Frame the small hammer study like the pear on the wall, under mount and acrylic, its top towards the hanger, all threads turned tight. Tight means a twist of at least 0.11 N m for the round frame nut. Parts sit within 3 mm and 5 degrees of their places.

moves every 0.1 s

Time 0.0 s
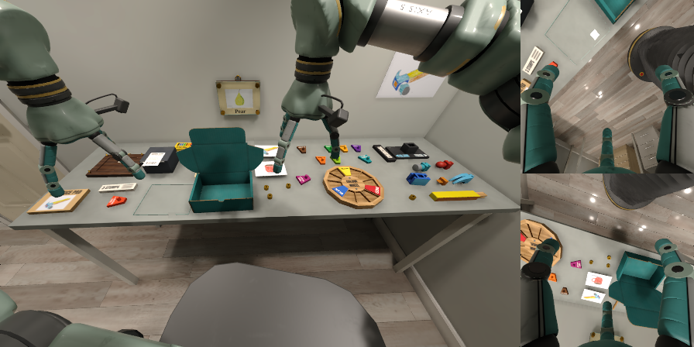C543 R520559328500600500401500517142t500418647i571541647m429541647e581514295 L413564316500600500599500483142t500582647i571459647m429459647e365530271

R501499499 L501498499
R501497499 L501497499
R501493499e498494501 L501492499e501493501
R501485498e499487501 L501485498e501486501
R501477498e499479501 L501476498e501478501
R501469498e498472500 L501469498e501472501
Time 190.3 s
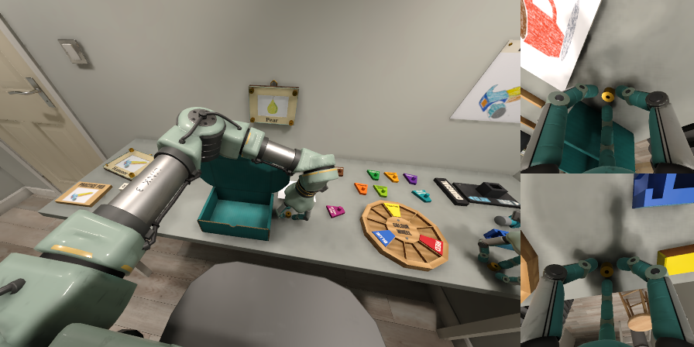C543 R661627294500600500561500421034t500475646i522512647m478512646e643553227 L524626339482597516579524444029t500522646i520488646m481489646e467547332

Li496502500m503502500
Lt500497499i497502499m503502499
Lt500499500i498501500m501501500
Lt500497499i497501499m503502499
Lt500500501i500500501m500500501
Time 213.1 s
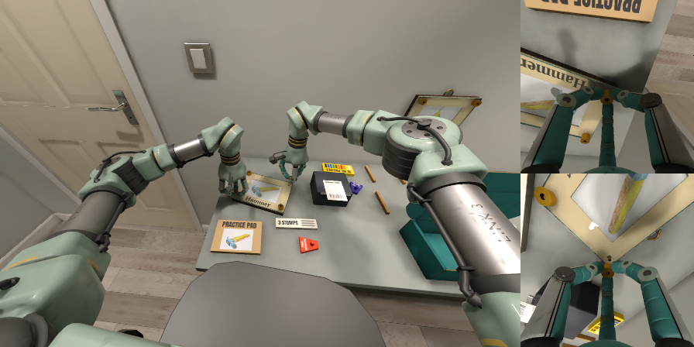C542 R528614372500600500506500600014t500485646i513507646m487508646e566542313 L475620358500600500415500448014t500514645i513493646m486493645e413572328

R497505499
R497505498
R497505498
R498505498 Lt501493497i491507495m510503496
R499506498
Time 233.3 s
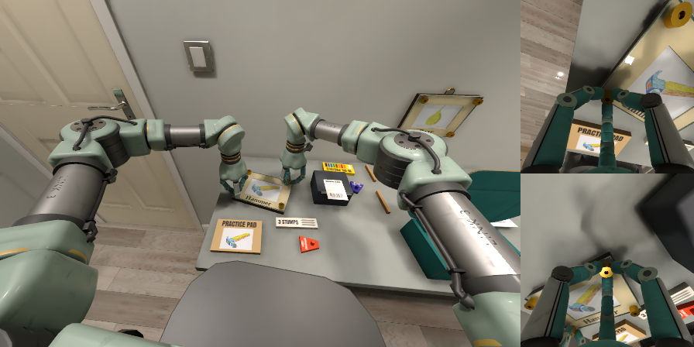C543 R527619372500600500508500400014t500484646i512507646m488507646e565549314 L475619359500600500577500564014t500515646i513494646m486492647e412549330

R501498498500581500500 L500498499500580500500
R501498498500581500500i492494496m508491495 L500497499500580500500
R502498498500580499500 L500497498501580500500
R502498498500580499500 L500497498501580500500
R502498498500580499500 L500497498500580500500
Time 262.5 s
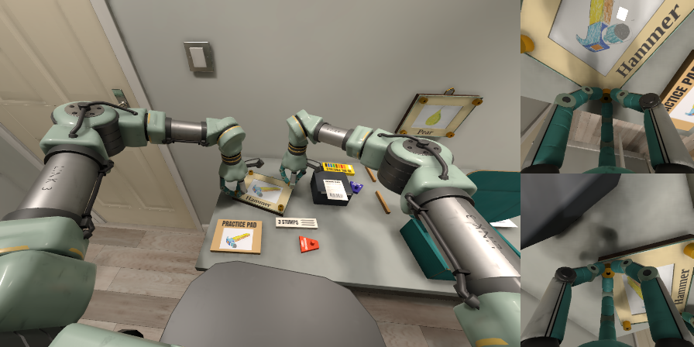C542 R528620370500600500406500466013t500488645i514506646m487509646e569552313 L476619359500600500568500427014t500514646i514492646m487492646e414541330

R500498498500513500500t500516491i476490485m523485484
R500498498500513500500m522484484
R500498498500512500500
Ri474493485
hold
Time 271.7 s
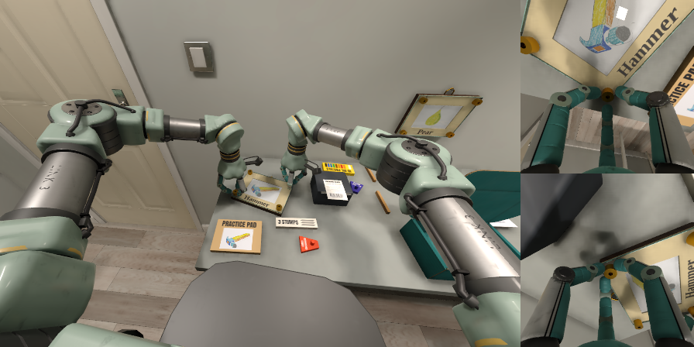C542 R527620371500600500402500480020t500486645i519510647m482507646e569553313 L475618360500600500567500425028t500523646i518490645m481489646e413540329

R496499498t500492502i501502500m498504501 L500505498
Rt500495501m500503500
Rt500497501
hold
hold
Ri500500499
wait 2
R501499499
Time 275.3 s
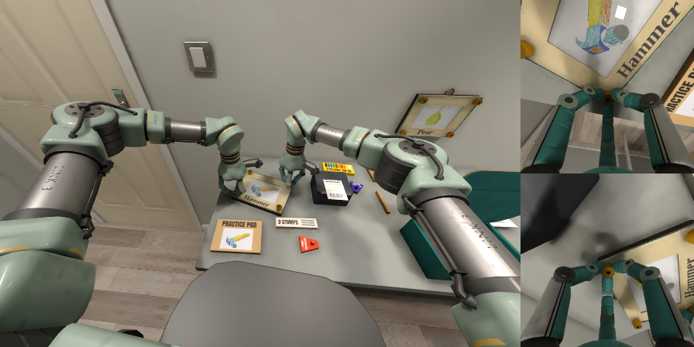C542 R526620371500600500402500480015t500485646i515509646m488508646e568553313 L475620360500600500562500422013t500515646i511494646m486493646e414541330

L500498498501510500500i479513485
Lt500482490
L500498499500503500500
hold
hold
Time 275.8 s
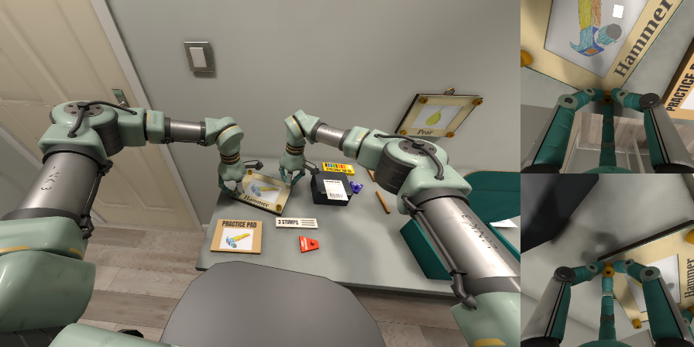C542 R526620371500600500402500480015t500486646i515509646m488508646e568553313 L475620360500600500555500417013t500514646i511493646m486494646e414541330

Ri493493495m506495496
Rt500507497i491492495m508494495 L501498498500501500500i480515485m524510485
Rt500508496i490492494m509494494 L501498498500504500500
Rm509494495 L501498498500508500500
L501498498500512500500
Rt500505498i494494496m506496497 L500498498500513500500
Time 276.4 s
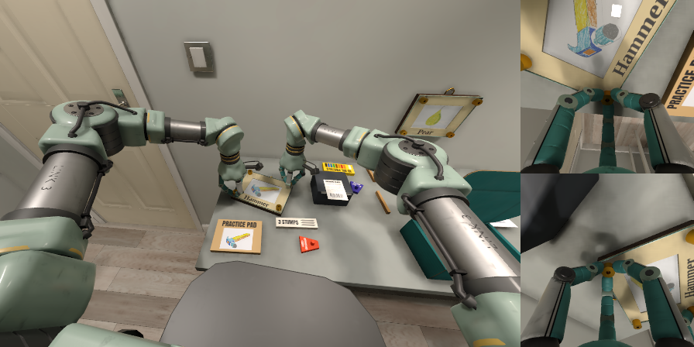C542 R526620371500600500402500480014t500486646i515509646m488507646e568553313 L475620360500600500550500414013t500514646i511492646m485494646e414541329

L500498498500511500500i481517485m525509485
hold
hold
L501498499m524507485
hold
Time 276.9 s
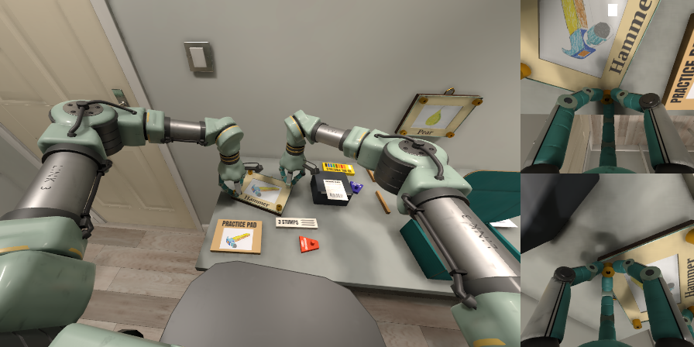C542 R527620371500600500402500480015t500485646i515509646m488507646e568553313 L474620360500600500542500409012t500514646i512492646m486495645e414540329

Li481519484m524506485
hold
L501498499501504501500
L501498499501508501500m524505486
L501498499501512501500
L501498498500514500500i481520484m525504486
hold
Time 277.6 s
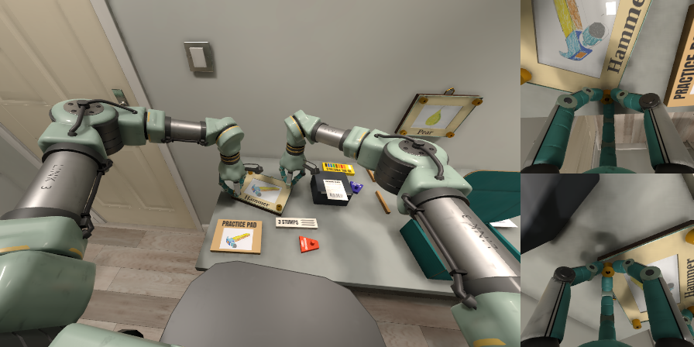C542 R527620371500600500402500480015t500485646i515508646m488507646e568553313 L474620360500600501534501406012t500514646i512492646m487495645e414540330

hold
Li482522484m525503486
hold
Li482523484m525502487
hold
L501498499500500500500t500485492i484523485m524500488
L501498499500493500500t500487494i487521488m521497491
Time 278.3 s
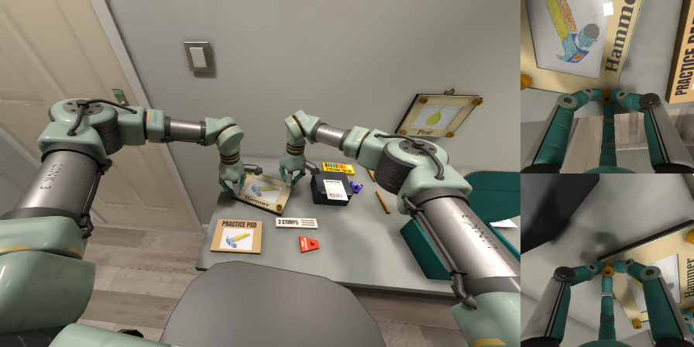C542 R527620371500600500402500480015t500485646i515508646m488507646e568553313 L474620360500600500529500404013t500514646i512491646m486495645e414540329

L501498499500486500500t500489494i489520489m519496492
L501498499500486500500t500490495i490518490m517496493
Ri494494497m505497497 L501498499500490500500t500491495i490515491m515497494
Lt500491496i489513492m512500495
Li489510493m503508498
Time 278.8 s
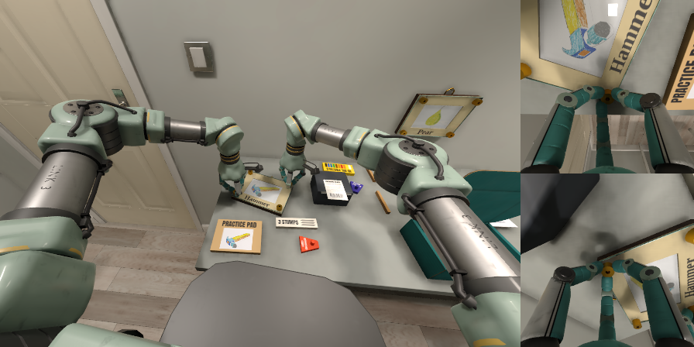C542 R527620371500600500402500480015t500485647i515508646m488507646e568553313 L474620360500600500542500409014t500515646i514495646m494487644e414540329

Lt500491496i490510493m501509498
Lt501491496i490509494m500509499
R500499498500501500500t500508496i492493495m507496496 Li489509493
R500499498500505500500t500512494i487490492m513493493 Lt501490496m500509499
R501498498500509500500t500514493i485489491m515492492 Lt501490496i489508494m500509498
R501498498500513500500 Lt501490496
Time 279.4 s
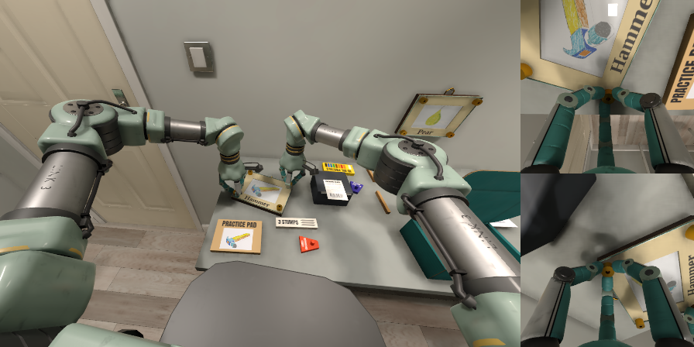C542 R526620371500600500401500485014t500485646i515507646m489507646e568553313 L474620360500600500542500409014t500517647i513495646m490490645e414540330

R501498498500514500500 Lt501490495i490507494
R501498498500515500500m513491492
R501498498500514500500 Lt501490495m501509498
R500498498500511501500i484491491
hold
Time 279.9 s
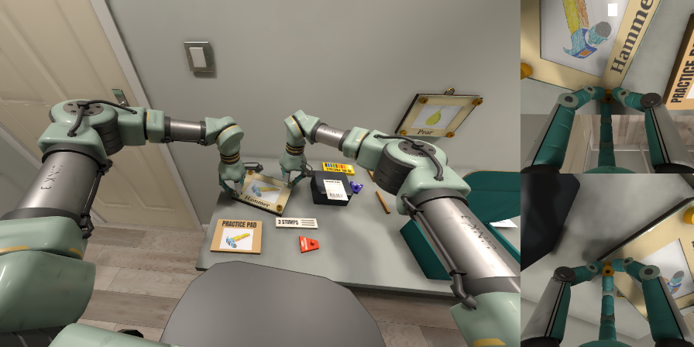C542 R527620371500600500400500503013t500485646i516506646m490507645e568553313 L475620360500600500542500409014t500517647i513495646m489491646e414540329

Ri483493491m511490492
R500498498501501500500 Lt501490496i490506495m502509497
Rt501516491i480492489m513489490
Rt501518490i477491487m515489489
Rt501519489i475490485m518490488
Rt501519489
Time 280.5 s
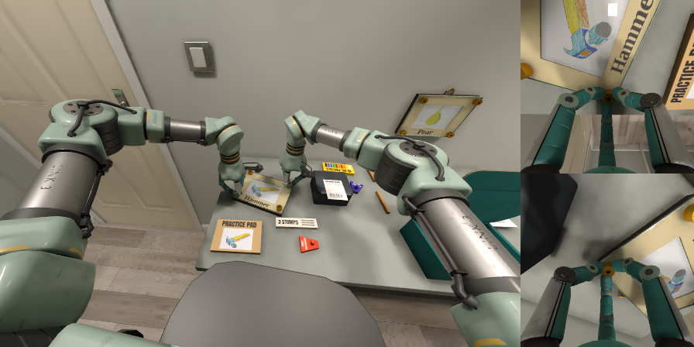C542 R527620371500600500400500504012t500486646i516506646m489504645e568554313 L474620360500600500542500409014t500517647i513495646m488492646e414540329

R500498499500503500500t501518490
R500498499500506500500t501518490
R500498499500509500500 Lt501490495i491505494m502510496
R500498498500510500500
hold
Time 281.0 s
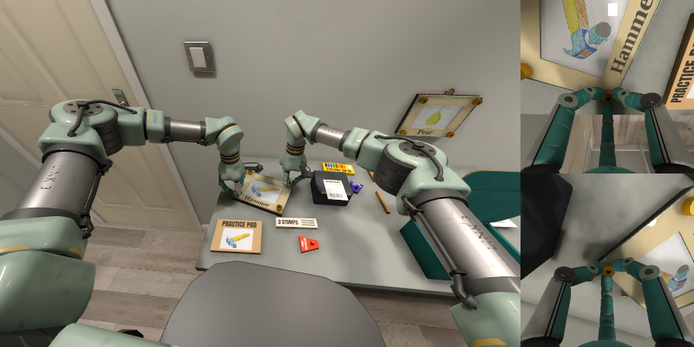C542 R527620371500600500401500512012t500487646i516506646m490505645e568554313 L474620360500600500542500409015t500516646i513494646m485495646e414540329

hold
Lt501490495i490507494m507502497
Lt501490496i490508494m508500498
Rt501518490i474491485m517490489
Rt501518490 Lt501492497i491509495m508499498
R500498498500501500500t501518490
R500498499500504500500t501518490 Lt501492496m509500497
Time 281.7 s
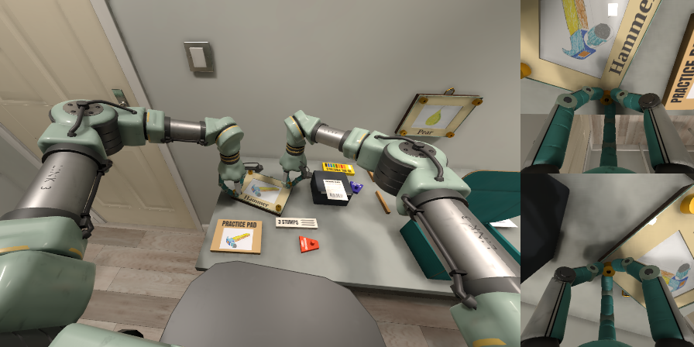C542 R527620371500600500401500515012t500487646i517506646m490505645e568554313 L474620360500600500542500409014t500514646i513493647m484496646e414540329

R500498499500507500500t502518490i474492485
R500498499500509501500t502518490 Lt501492496i490510493m509499497
R500498498500510501500t502518490
Rt502517490i473492484
R500498498500505500500t502517490m516489489 Lt501493496i491510494m510498497
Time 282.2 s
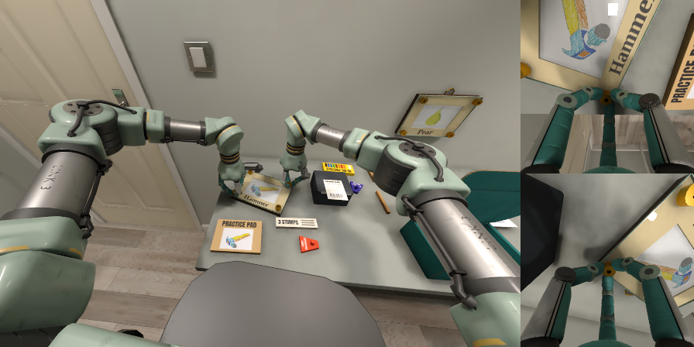C542 R527620371500600500403500524012t500487645i517506646m491506645e568554313 L474620360500600500542500409014t500513646i513493647m485496646e414540329

Rt502517490i472493484
Rt502517490m516488489
Rt502517490
Rt502517490i472494484
R500498498501501500500t502517490 Lt501494497i491511494m510497497
R500498498501504500500t502517490
R500498498501507500500t502517490i471494484m515488489
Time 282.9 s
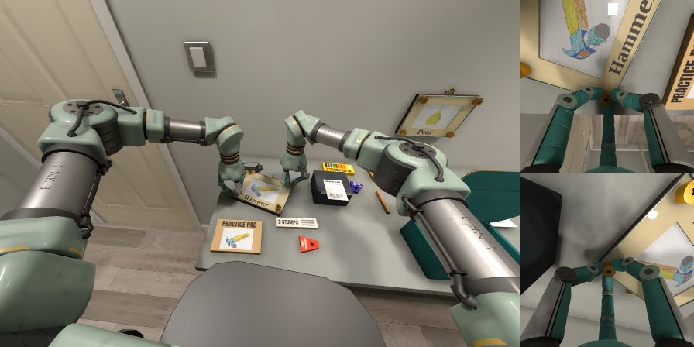C542 R527620371500600500403500526012t500487645i517506646m490507645e568554313 L474620360500600500542500409014t500513645i514493647m485494646e414540329

R500498498500509500500t502517490
R500498499500510500500t502517490 Lt501494497m511497496
Rt502517490i471495483m515487489
R499498499t502517490
Rt503517490 Li490511493
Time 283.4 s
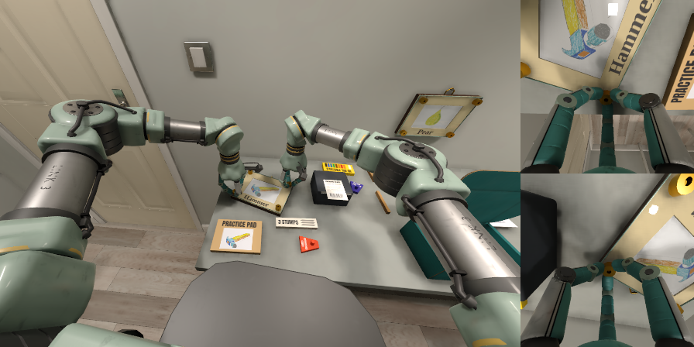C542 R527620371500600500406500535012t500487645i516507646m490506645e568555313 L474620360500600500542500409014t500513645i514492647m486492646e414540329

Rt503517490
Rt503517490 Lt501495498m511499496
Rt503517490i471494483 Lt501495498
Rt502513493i479492488m512491492 L501498498500500500500t501496498i492508495m508501497
R500498498500497500500t501504498i492498497m504497498 L501498498500499500500t500498499i497503498m503500499
R500498498500493500500t500499500i501500500m499500500 L502498498500497500500t500501500i501500500m499500500
R500498498500490500500t500498500i501502500m498501500 L502498498500495500500t500502500i502499500m498498500
R500498498500488500500t500497500i502502500m497502500 L501498498500494500500t500503500i503499500m497498500
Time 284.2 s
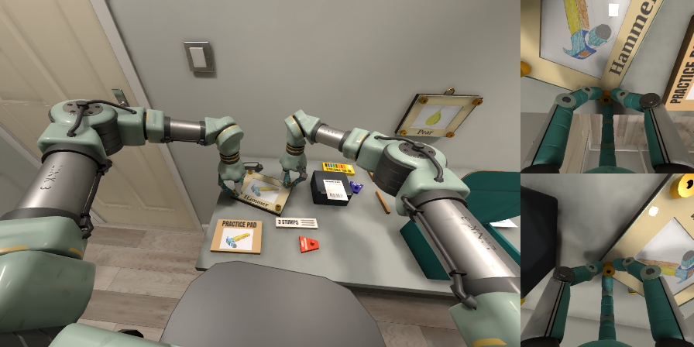C542 R526620371500600500405500531016t500485646i518507646m488507645e568554313 L475620360500600500544500410018t500515646i515491647m483492647e414540329

Rt500497500i503503500m497502500 Lt500504500i504498500m497497500
Rt500491500i506505500m492505501 Lt500508501i506496500m494496500
Ri503503500m492504501 Lt500507501m496497500
R501498499i501502500 L501498499t500506501
R501493499 L501494499t500503500
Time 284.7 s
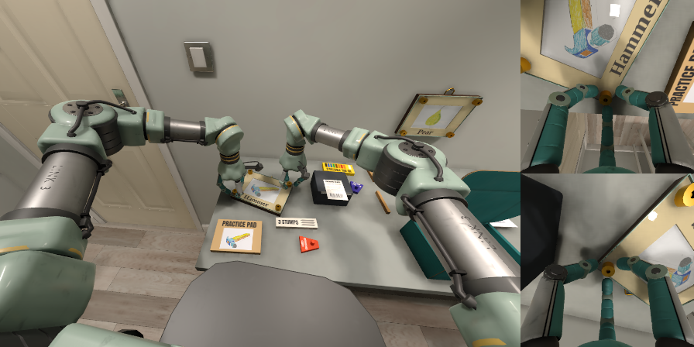C542 R526620371500600500403500523032t500476646i522512646m480511646e568554314 L474620360500600500548500412032t500523647i521488647m478488646e414540330

R501488498500499500500m498501500 L501488499500499500500
R499482495500494500500i500501500 L502483502500496500500
R498480490500487500500 L503480506500491500500
R494483484501476500500 L507484513500482500500
R492490477501466500500 L510490520500473500500
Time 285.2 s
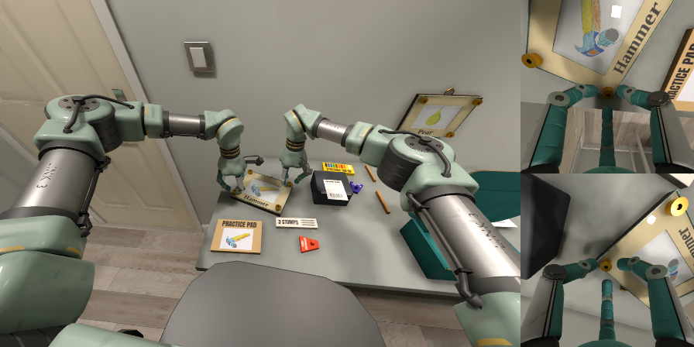C542 R526615369500600500401500517034t500475646i522513646m478512646e569550313 L475615361501600500552500414034t500525646i521487647m478488646e414538329

R489496472500457500500 L512495525500465500500
R488498469500451500500 L514498529500460500500
R486499467499448500500 L515499531500457500500
R486499466500448500500 L515499533501456500500
R486499466500447500500 L515499533501455500500
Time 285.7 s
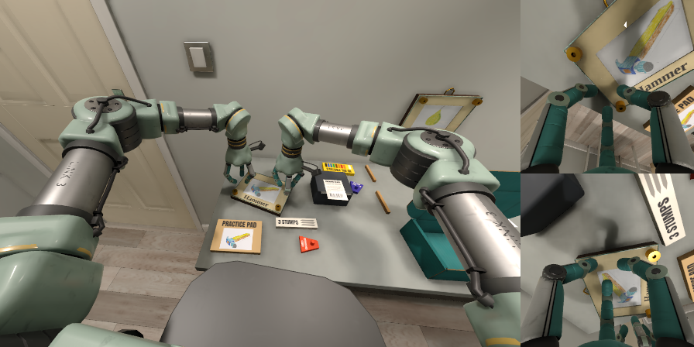C542 R521614360500600500408500461034t500475646i522513646m478512646e574547312 L480614371500600500584499446034t500525646i521487647m478488646e423540332

R486499466500448500500 L515499532501456500500
R486499467499449500500 L514498530500458500500
R488499469499453500500 L513499528500462500500
R489499473499458500500 L511499524500467500500
R491499477500465500500 L510499520501472500500
